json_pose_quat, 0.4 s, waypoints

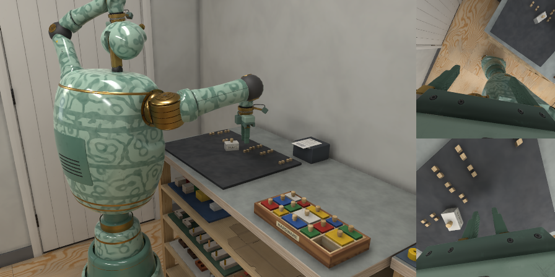R 574 -202 100, 0 -1 -100, -60 -80 1, 29. L 287 239 485, 10 0 -100, 0 -100 0, 110. Base. Camera -744 -1066 680, 73 59 -34, 63 -78 -1
{"right": {"position": [0.574, -0.202, 0.100], "rotation": [0.006, 0.949, -0.316, 0.003], "gripper": 0.029}, "left": {"position": [0.287, 0.239, 0.485], "rotation": [0.001, 0.999, 0.003, 0.049], "gripper": 0.110}, "base": [0.000, 0.000, 0.000]}

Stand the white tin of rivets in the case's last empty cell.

{"right": {"position": [0.620, -0.095, 0.093], "rotation": [0.004, 0.940, -0.340, 0.005]}, "left": {"position": [0.287, 0.240, 0.485], "rotation": [0.002, 0.999, 0.003, 0.048]}}
